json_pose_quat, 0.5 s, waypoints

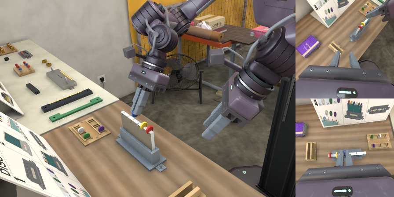R 605 -98 1016, 53 6 -85, 11 -99 0, 4. L 546 125 1059, 36 -39 -84, -74 -68 0, 30. Base. Camera 870 437 1402, -43 -75 -51, -84 53 -7
{"right": {"position": [0.605, -0.098, 1.016], "rotation": [0.014, -0.960, -0.055, -0.274], "gripper": 0.004}, "left": {"position": [0.546, 0.125, 1.059], "rotation": [0.111, 0.879, -0.387, 0.256], "gripper": 0.030}, "base": [0.000, 0.000, 0.000]}

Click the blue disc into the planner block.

{"right": {"position": [0.602, -0.091, 1.006], "rotation": [0.015, -0.960, -0.055, -0.274], "gripper": 0.000}, "left": {"position": [0.546, 0.124, 1.059], "rotation": [0.111, 0.879, -0.387, 0.257]}}
